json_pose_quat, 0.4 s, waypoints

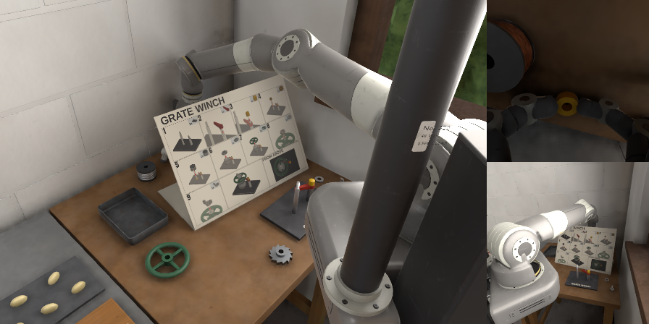R 702 426 5, 3 9 -100, -88 47 1, 20, tips 0 -24 157, 30 119 162, 0 20 159, -30 111 167. Base. Camera -357 339 726, 80 -7 -60, -7 -100 2
{"arm": {"position": [0.702, 0.426, 0.005], "rotation": [0.037, -0.512, 0.858, 0.030], "gripper": 0.020, "thumb": [0.000, -0.024, 0.157], "index": [0.030, 0.119, 0.162], "middle": [0.000, 0.020, 0.159], "ring": [-0.030, 0.111, 0.167]}, "base": [0.000, 0.000, 0.000]}

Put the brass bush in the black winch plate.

{"arm": {"position": [0.700, 0.422, 0.043], "rotation": [0.039, -0.497, 0.867, 0.024], "gripper": 0.005, "thumb": [0.000, -0.010, 0.150], "index": [0.030, 0.106, 0.170], "middle": [0.000, -0.002, 0.147], "ring": [-0.030, 0.098, 0.175]}}
